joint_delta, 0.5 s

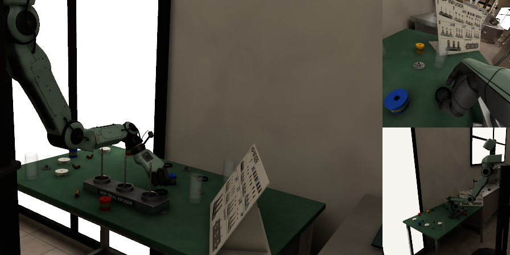R joints 13 23 64 -42 -86 123, 607 -279 38, 28 -21 -94, -59 -81 0, 10, tips 22 36 129, 23 78 131, 8 52 90, -13 48 80. Torso joints 766. Base. Camera -914 -798 660, 94 25 -23, 27 -96 5

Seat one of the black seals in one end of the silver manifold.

R501503490502503501525t497483506i497516506m500500500r500500500 B500500500
